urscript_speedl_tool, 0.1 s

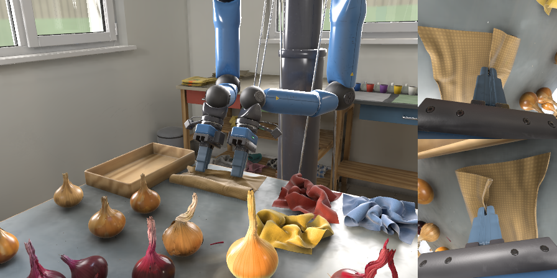R -36 413 993, -25 85 -47, 41 53 74, 2. L 66 412 946, -25 85 -47, -40 -53 -75, 2. Base. Camera 452, -1 31 95, 100 3 0

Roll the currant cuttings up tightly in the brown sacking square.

speedl(in_tool([0.002, -0.002, 0.005, -0.04, 0.01, 0.02]), a=5) # right
rq_move(247) # right
speedl(in_tool([-0.006, -0.001, 0.003, 0.00, 0.00, 0.00]), a=5) # left
rq_move(247) # left
set_base([0.000, 0.000, 0.00])
